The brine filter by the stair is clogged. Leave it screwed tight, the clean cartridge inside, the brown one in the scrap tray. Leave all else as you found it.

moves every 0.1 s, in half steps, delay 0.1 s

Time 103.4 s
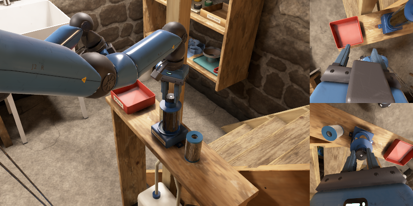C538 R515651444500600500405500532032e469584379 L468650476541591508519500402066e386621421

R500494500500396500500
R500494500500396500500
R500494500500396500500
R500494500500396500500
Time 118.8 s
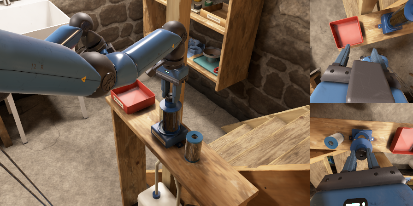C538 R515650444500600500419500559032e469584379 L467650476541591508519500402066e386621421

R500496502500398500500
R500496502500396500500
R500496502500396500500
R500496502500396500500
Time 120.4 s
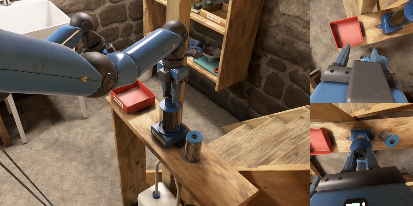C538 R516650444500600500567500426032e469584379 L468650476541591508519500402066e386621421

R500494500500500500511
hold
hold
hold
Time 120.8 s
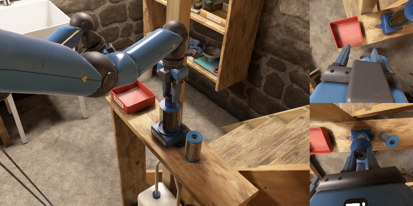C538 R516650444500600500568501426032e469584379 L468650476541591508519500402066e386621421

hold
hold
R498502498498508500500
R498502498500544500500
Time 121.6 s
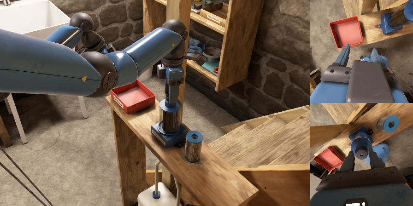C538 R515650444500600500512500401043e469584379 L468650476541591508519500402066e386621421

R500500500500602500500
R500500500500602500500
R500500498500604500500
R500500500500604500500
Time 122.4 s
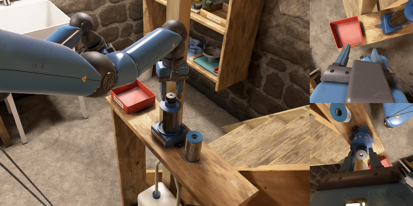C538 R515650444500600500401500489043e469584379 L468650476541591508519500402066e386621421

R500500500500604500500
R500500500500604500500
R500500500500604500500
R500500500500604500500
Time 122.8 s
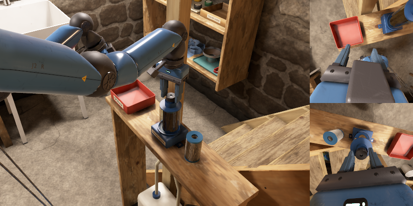C538 R516650444500600500423500564043e469584379 L468650476541591508519500402066e386621421

R498500500500602500500
R498500500500602500500
R500500500500604500500
R500500500500604500500
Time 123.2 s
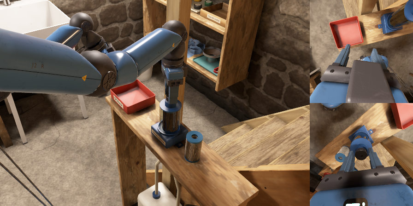C538 R515650444500600500491500600043e469584379 L468650476541591508519500402066e386621421

R500500498500604500500
R500500498500604500500
R500500500500604500500
R500500500500604498500
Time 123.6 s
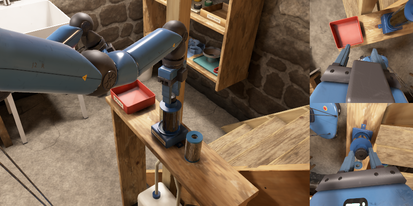C538 R516650444500600500565501576043e470583379 L468650476541591508519500402066e386621421

R498500500500604498500
R498500500500604500500
R500498500500596500500
R500498500500560500500
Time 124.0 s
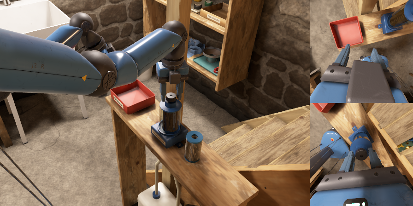C538 R515650444500600500600500508043e469584379 L468650476541591508519500402066e386621421

hold
hold
hold
R500500500500500500460
R500500500500500500460
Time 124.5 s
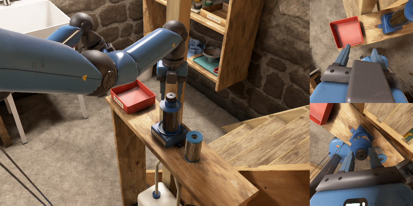C538 R515650444500600500600500491043e469583379 L468650476541591508519500402066e386621421

R500500500500500500460
R500500498500500500460
hold
hold
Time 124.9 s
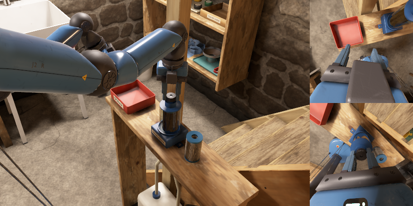C538 R515650444500600500600500491033e469583379 L467650476541591508519500402066e386621421

R500498500500476500500
R500498500500434500500
R500498500500406500500
R500498498502398500500
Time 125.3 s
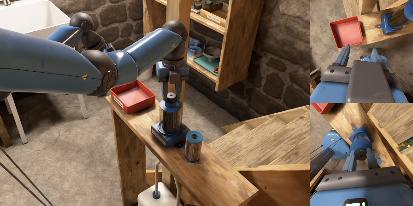C538 R515650444500600500597500524033e469583379 L467650476541591508519500402066e386621421

R500498498502396500500
R502498498500396500500
R502498500500396500500
R502498500500396500500
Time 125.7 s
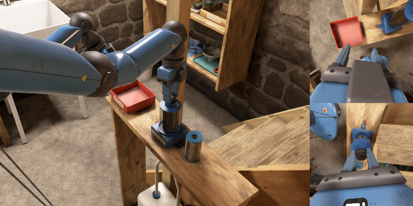C538 R515650444500600500552500586033e469584379 L467650476541591508519500402066e386621421

R502496500500396500500
R502496500500396500500
R502496500500396500500
R502496500500396500500
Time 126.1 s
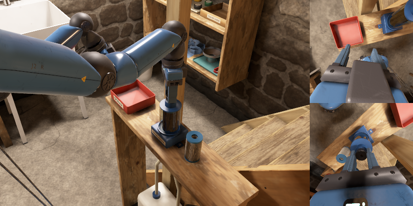C538 R515650444500600500475500597033e469584379 L468650476541591508519500402066e386621421

R502496500500396500500
R502496502500396500500
R502496502500396500500
R502496502500396500500
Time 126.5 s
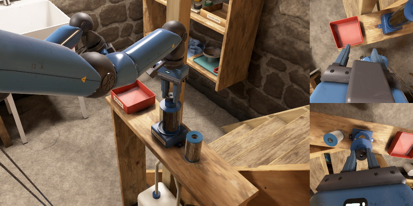C538 R515650444500600500414500551033e469584379 L468650475541591508519500402066e386621421

R502494502500396500500
R502494502500396500500
R500494502500396500500
R500494502500396500500
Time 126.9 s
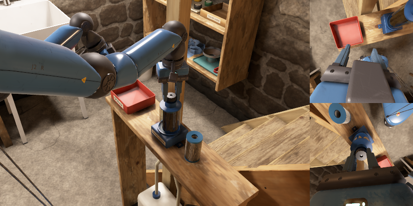C538 R515650444500600500403500474033e469585379 L468650476541591508519500402066e386621421

R500494502500396500500
R500494502500396500500
R500494502500396500500
R500494502500396500500
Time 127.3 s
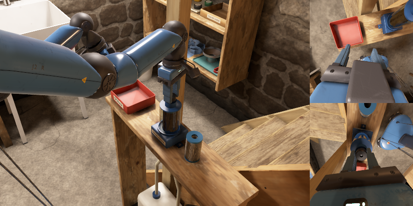C538 R516650444500600500451500413033e469584379 L468650476541591508519500402066e386621421

R498492502500396500500
R498492502500396500500
R498496500500396500500
R498502500500396500500
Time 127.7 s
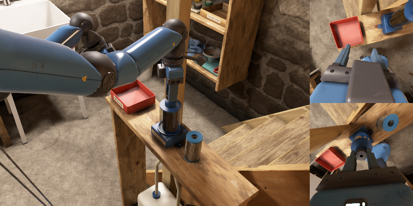C538 R515649444500600500528500404033e469584379 L468650476541591508519500402066e386621421

R500502498500420500500
R500500500500462500500
hold
hold
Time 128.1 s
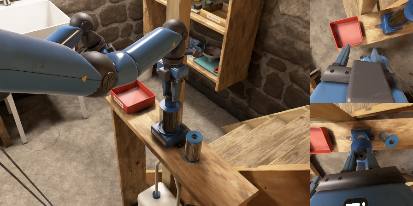C538 R515649444500600500568500427033e469584379 L468650476541591508519500402066e386621421

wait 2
R500486498 L510498491
R503472494 L523498482
R516468474500506500500 L540496464
R533474449500514500500 L557492449
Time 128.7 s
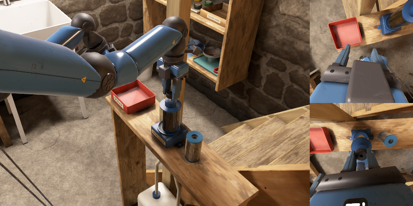C538 R516646444500600500568500426033e469585378 L470650474541591508519500402066e386621421

R546490429500518500500 L569492438
R552504417500520500500 L576490433
R552514415498522502500 L576492433
R551520415498522502500 L574492435498500498500
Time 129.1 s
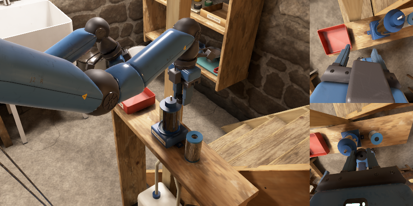C538 R525644430500600501558500418033e472591370 L484648461541591508519501402066e392620423

R548522417500520500500 L573492437
R546524416500520498500 L571494441
R547524414498520498500 L569504453500500500500
R549526415500522500500 L566516468
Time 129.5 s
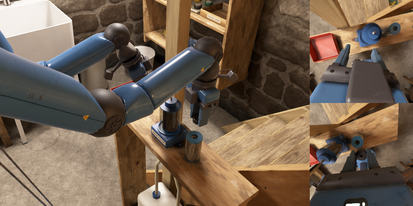C538 R536649411500600500544500410033e475596360 L501647447541591508519500402066e403618423

R548526417500522500500 L555526487
R548524417500520500500 L545530499
R546522420500520500500 L534526506
R538522427498518500500 L523518506
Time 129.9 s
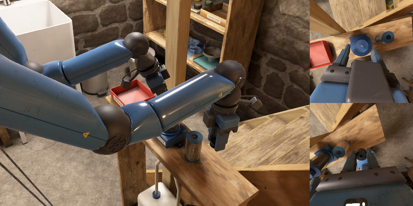C538 R547654392500600501529501404033e479598351 L514652443541591508519500402066e413615424

R529514446498512498500 L510510504
R518508466500508500500
R507502485500504500500
R501500496
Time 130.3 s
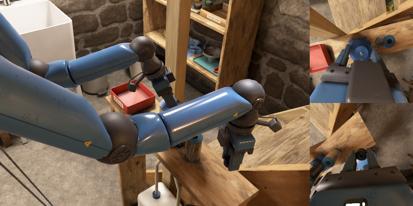C538 R554658380500600500518500402033e482597346 L517655444541591508519500402066e415614424

hold
L500500500
hold
hold
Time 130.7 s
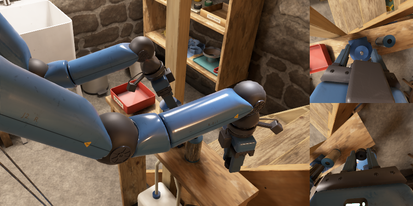C538 R554658380500600500518500402033e482597345 L517655444541591508519500402066e415614424

L500498500500500500460
L500498500500500500460
L498500500500500500460
L498500500
L500498500500500500460
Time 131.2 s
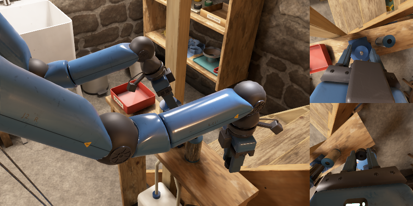C538 R554658379500600500518500402033e482597345 L517655444541591508519500402049e415614424

L500498500500500500460
L500498500500500500490
L500498500500500500490
L500496500500500500490
L498484500
L498466500
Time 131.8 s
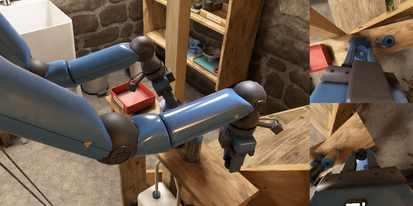C538 R554658380500600500518500402033e482597345 L517655444541591508519500402037e415614424

L500438500
L500412500
L500396498
L500392498
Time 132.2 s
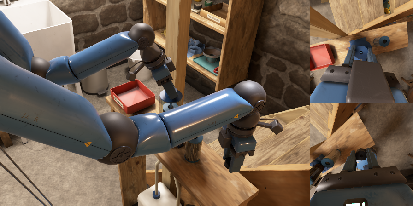C538 R554658380500600500518500402033e482597345 L517642444541591508519500402037e418613425

L498392502
L492398509
L474422532
L454452559
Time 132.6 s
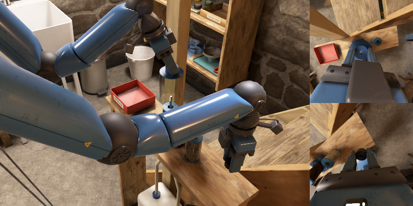C538 R554658379500600500518500402033e482597345 L516619445541591508519500402037e426609427

L441480577
L436506581
L442538571
L452564557
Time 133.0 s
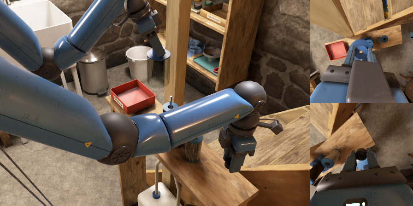C538 R554658380500600500518500402033e482597345 L504614460541591508519500402037e422610433

L470584534
L487598516
L497604504
L498604500
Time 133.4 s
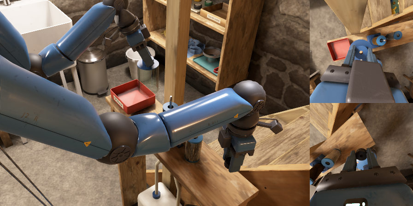C538 R554658380500600500518500402033e482597345 L497632469541591508519500402037e410615432

L498602498
L500596500
L500578498
L500556498
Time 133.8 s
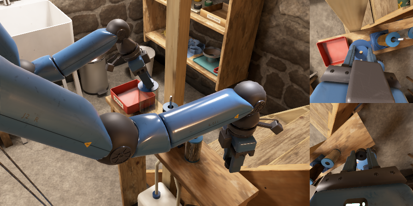C538 R554658380500600500518500402033e482597345 L497655469541591508519500402037e403618429

L498538498
L498526498
L500512500
L500502500
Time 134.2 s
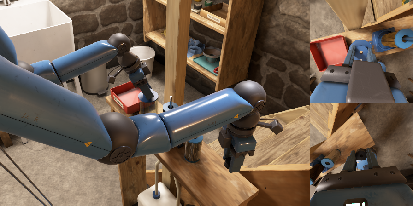C538 R554658380500600500518500402033e482597345 L497665469541591508519500402037e402618428

hold
hold
L500502500500500500540
L500502500500500500540
L500502500500500500540
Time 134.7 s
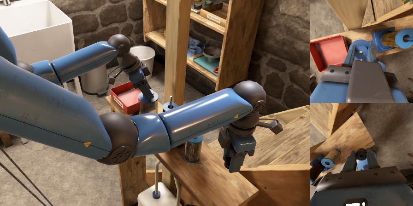C538 R554658379500600500518500402033e482597345 L497665469541591508519500402037e402618428

L500502500500500500540
L500502500500500500540
L500498500500500500527
L500498500
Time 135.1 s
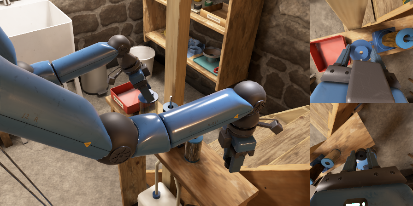C538 R554658380500600500518500402033e482597345 L497665469541591508519500402069e402618428

hold
L500496500
L496484499
L490468498
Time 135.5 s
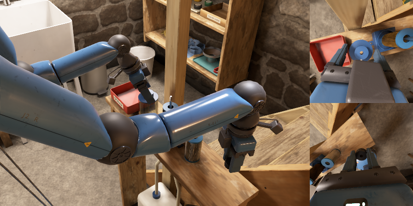C538 R554658380500600500518500402033e482597345 L497665469541591508519500402082e402618428

L485440495
L484418487
L499416467
L521428445
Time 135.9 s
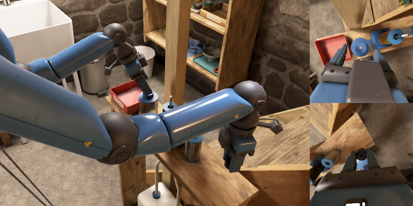C538 R554658380500600500518500402033e482597345 L494653468542591508519500402082e401618427

L546454429
L564484421
L567514426
L561534439
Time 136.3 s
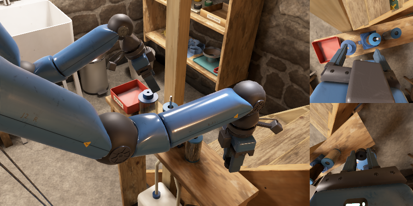C538 R554658379500600500518500402033e482597345 L503643453541591509519500402082e408617426

L547552461
L534566481
L523572496
L516572503
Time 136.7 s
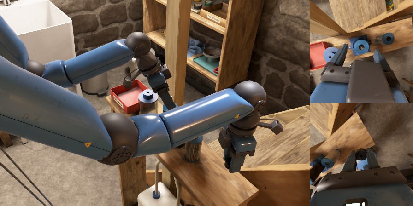C538 R554658379500600500518500402033e482597345 L515653444541591509519501402082e413615424

L512558504
L510538504
L504520503
hold
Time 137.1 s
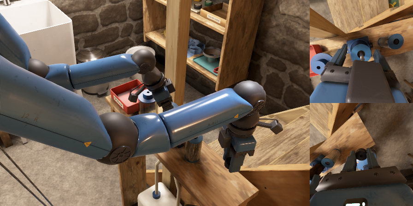C538 R554658380500600500518500402033e482597345 L518666444541591508519500402082e415614424

L498500500
hold
hold
hold
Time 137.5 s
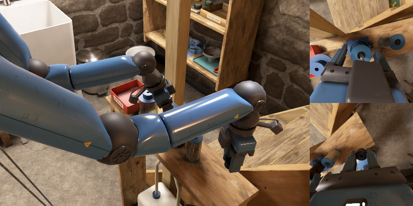C538 R554658379500600500518500402033e482597345 L518667444541591508519500402082e415614424

L500498500500500500463
hold
hold
hold
hold
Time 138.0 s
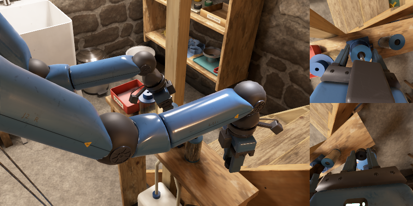C538 R554658380500600500518500402033e482597345 L518667444541591508519500402061e415614424

hold
L498500500
L498488500
L500470500
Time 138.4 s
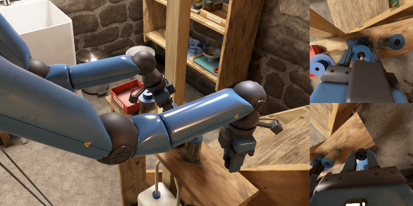C538 R554658380500600500518500402033e482597345 L518666444542591508519500402053e415614424

L500440500
L500416500
L500404500
L500398500
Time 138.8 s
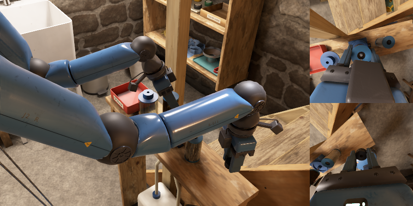C538 R554658380500600500518500402033e482597345 L518652444541591508519500402053e416614424

L500396500
L497398504
L489408516
L474426534
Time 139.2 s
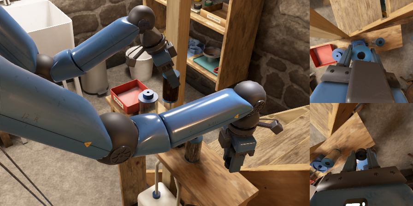C538 R554658379500600500518500402033e482597345 L517630445542591508519500402053e421612425

L458462558
L445498576
L440516581
L440518581
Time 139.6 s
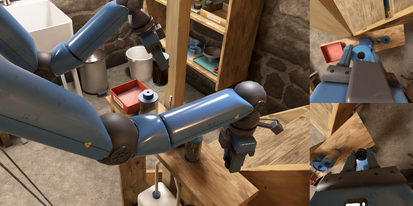C538 R554658379500600500518500402033e482597345 L507624458542591508519500402053e420612430

L440518581
L440520579
L440520579
L440524579
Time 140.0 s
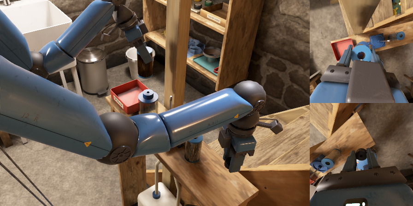C538 R554658380500600500518500402033e482597345 L494629476542591508519500402053e411614435

L445536574
L450552567
L461570554
L471582538
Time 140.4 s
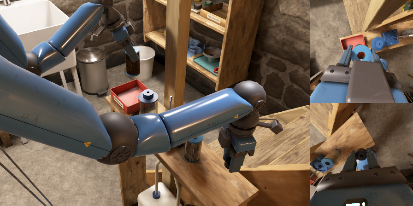C538 R554658380500600500518500402033e482597345 L482638492541591508519500402053e404616437

L483588519
L492586509
L498564502
L498538500
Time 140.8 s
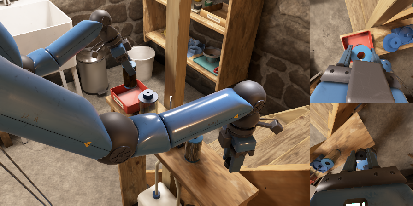C538 R554658380500600500518500402033e482597345 L479657496541591508519500402053e400617436

L500516500
hold
L500498498
hold
hold
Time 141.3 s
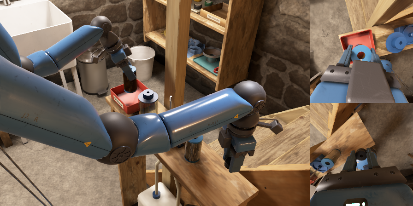C538 R554658380500600500518500402033e482597345 L479661496541591508519500402053e399618435

hold
L500508500
L500522500
L500540500
L500552500
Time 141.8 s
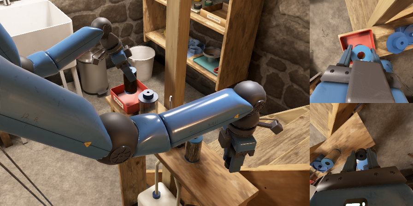C538 R554658380500600500518500402033e482597345 L479663496541591508519500402053e399618435

L500548500
L500538500
L500526500
L498518500
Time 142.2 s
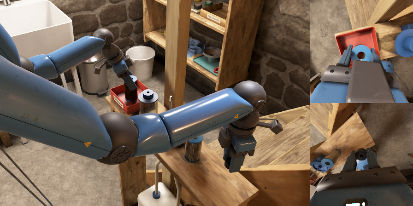C538 R554658380500600500518500402033e482597345 L480674497541591508519500402053e399618435

L498508500
hold
hold
hold
